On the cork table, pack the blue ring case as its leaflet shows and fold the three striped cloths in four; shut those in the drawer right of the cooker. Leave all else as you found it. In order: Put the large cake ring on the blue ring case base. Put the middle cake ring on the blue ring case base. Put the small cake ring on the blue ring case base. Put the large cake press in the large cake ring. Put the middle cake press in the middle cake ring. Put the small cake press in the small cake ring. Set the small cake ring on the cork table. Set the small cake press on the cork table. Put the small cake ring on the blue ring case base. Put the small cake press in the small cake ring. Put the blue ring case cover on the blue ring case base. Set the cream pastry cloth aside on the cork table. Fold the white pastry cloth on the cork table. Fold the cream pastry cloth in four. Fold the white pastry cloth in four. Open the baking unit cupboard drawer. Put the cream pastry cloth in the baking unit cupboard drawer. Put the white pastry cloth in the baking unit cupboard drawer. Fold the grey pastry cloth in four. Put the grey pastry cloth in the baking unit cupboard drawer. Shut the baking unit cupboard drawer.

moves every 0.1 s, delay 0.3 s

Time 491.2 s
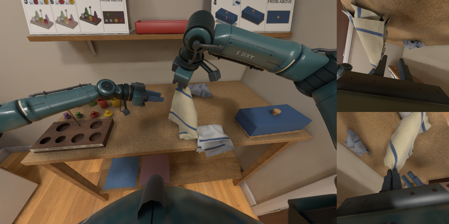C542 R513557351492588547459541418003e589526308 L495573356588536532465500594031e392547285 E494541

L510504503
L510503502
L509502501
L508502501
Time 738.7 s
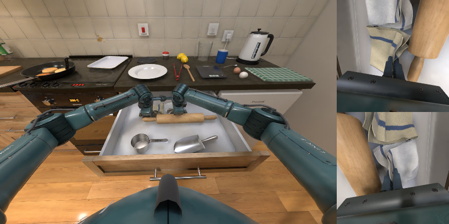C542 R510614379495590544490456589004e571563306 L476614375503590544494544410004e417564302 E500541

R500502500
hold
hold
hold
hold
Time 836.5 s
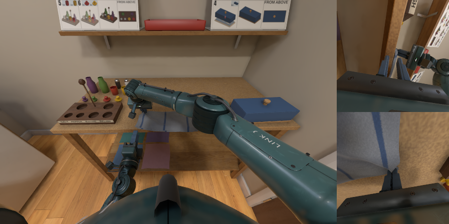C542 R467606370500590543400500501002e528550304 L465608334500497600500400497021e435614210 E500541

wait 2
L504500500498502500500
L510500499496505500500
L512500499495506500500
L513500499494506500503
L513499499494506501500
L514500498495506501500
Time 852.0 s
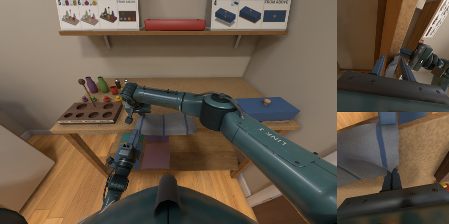C542 R466605361500590543400500501002e534550306 L464610337517479596496402479040e448614210 E500541

L500498499
L500498499500500500496
L500497499
L500497498500500500497
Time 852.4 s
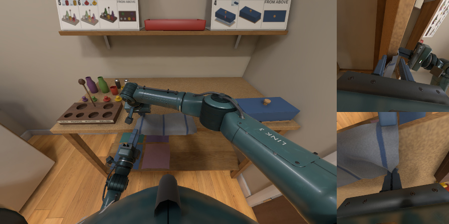C542 R466605361500590543400500501002e534550306 L465609337517479596496402479035e447614210 E500541

L500498498
L500498499499500500496
L500498500497500501500
L500498500495500501496
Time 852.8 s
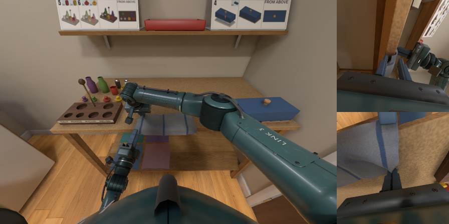C542 R466605361500590543400500501002e534550306 L465608337518479596496402479028e447614209 E500541

L500498501494500501500
L500499501495499501500
L500499502496498500500
L500499502497498500497
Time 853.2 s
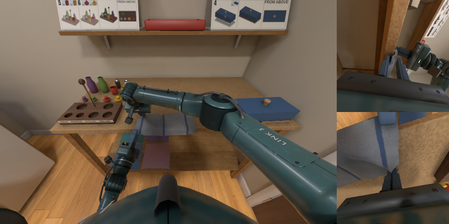C542 R466605361500590543400500501002e534550306 L465607337518484597497401485020e445614209 E500541

L500499502497498500500
L500501502497498501500
L500501503497497501500
hold
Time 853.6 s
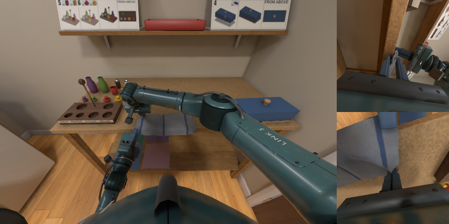C542 R466605361500590543400500501002e534550306 L465606337515491598498400491017e444614209 E500541

hold
L500500500500500500497
hold
hold
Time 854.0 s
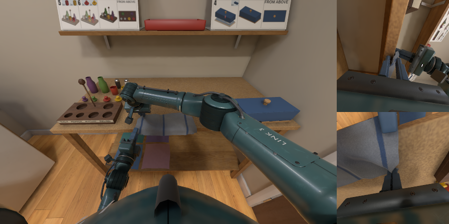C542 R466605361500590543400500501002e534550306 L465607338513494599499400494017e446614209 E500541

hold
hold
L500500500500500500486
hold
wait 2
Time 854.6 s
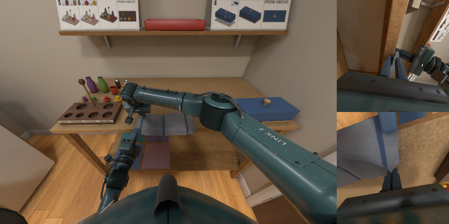C542 R466605361500590543400500501002e534550306 L465607338513494599499400494014e446614209 E500541

hold
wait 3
R503494500 L502494499498500507500
R505487501 L503486499497499515500
R506483502 L504480500498499518500
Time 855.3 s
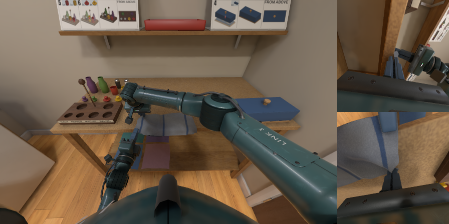C542 R466605362500590543400500501002e534550306 L465606338513493599499400493002e446614210 E500541

R506483502 L505480500499500518500
R507483502 L506481500500500518500e480502512
R507484501 L506481500501500518500e481502513
R508485501 L507482501502501517500e484502514
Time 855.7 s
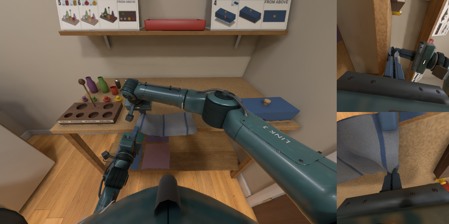C542 R468600362500591543400500501002e537547307 L466600338512499599519402496002e440615212 E500541

R508484501 L508482501502501517500
R509484501 L509482501502501517500
R509485501 L510483501502501517500
R510486501 L512485501502501517500
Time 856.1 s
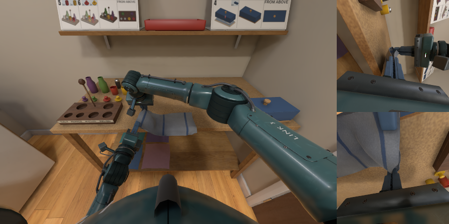C542 R471593362500590543400500501002e541544309 L469593338513500599544410494002e434616218 E500541

R512486501 L513485500502501517500
R513487501 L514485500502500518500e495501520
R514488501 L515486501502500518500e496500521
R514488501 L516487501502500518500e499500521
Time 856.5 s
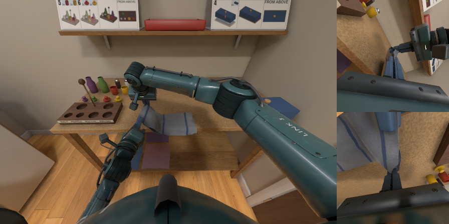C542 R474587363500590543400500501002e544542309 L473587338514500599563423491002e430616224 E500541

R515489501 L516488501502500517500e501501521
R515491500500500501500 L516490501502500517500
R516492500500500502500 L517491501502501517500
R517493501500500503500 L518492500502501517500
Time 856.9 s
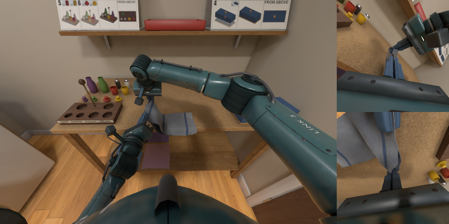C542 R480582363500590543400500501002e550539310 L479581338514500599581442489002e429616232 E500541

R517494501500500503500 L519493500502500517500
R517496501500500503500 L519495501502500517500
R517496501500500503500e522498499 L519496501502500517500e505500509
R518498501500500505500 L519497501502500517500e506498517
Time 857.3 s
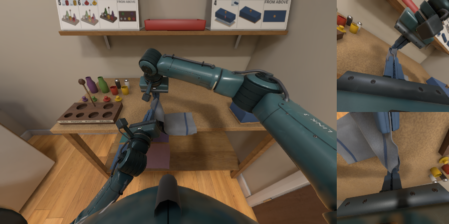C542 R487578363497590543400497500002e558538311 L486577338515500599593465486002e431616241 E500541

R518499500500500507500 L519498500502500517500
R518501500499500508500 L520500501502500518500
R518500500500500508500 L520501501502501518500
R519502500500500508500 L520502500502501518500
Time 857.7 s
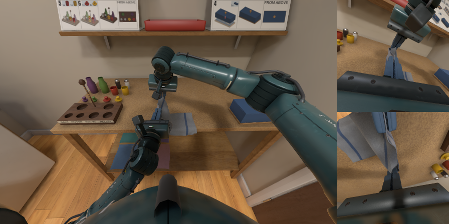C541 R495577364491590543400490500002e570540310 L496575339514500599599493486002e436616250 E500541

R518503500500500508500 L520503500502500518500
R517504501500500509500 L519505500502499517500
R517506500500500510500 L518506501502500517500
R516507500500500511500 L518507500502500517500e507497512
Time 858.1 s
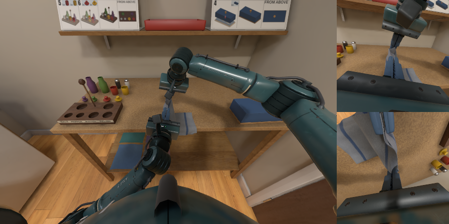C542 R503577364481588543402478501002e582543307 L504576339515500599597520486002e440615255 E500541

R516508500500500511500 L517508500502499517500e507497511
R516509501500500511500 L517509500501499517500e509497509
R515509501500500511500 L517509500501500517500
R514510500500500511500 L515512500501499517500
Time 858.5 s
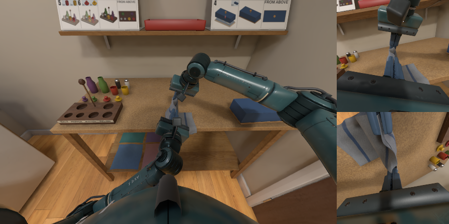C542 R509579364469585543406466500002e591548303 L511578339514500599590542487002e442614258 E500541

R513512500500500511500 L514513500502499518500
R513513500500500511500 L514514500502499518500
R512514501500500511500 L514515500501499518500
R512514500500500511500 L514515500501498518500
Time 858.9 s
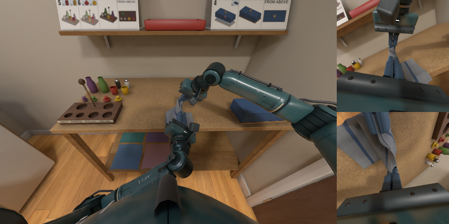C542 R517584364454578543414449500002e602556295 L519583339512500599575566491002e447612262 E500541

R512513500500500510500 L512513500501498516500
R508507500501500507500 L508509500501499510500
hold
hold
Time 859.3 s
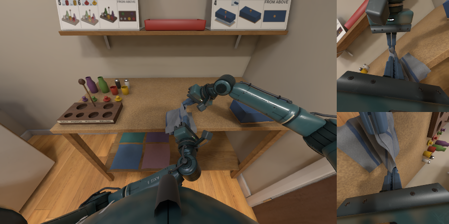C542 R522590364443570543423436501002e609562288 L525589339509500600555583495002e451611263 E500541

hold
hold
hold
hold
